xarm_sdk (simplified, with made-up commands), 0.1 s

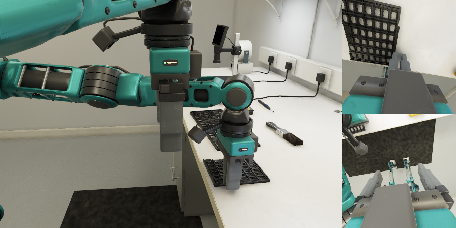R 476 -58 211, 0 0 -100, 0 -100 0, 94. L 626 56 21, 2 0 -100, 3 -100 0, 10. Camera 447 -431 376, 8 93 -36, 100 -9 0
right.set_servo_cartesian([475.5, -57.8, 211.3, -180.0, 0.1, 0.0])
right.set_gripper_position(850)
left.set_servo_cartesian([625.7, 55.9, 21.2, -179.9, -0.9, 1.9])
left.set_gripper_position(91)

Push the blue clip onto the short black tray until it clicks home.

right.set_servo_cartesian([475.3, -57.7, 211.7, -180.0, 0.0, 0.0])
left.set_servo_cartesian([627.5, 61.1, 31.2, -180.1, -0.9, 1.9])
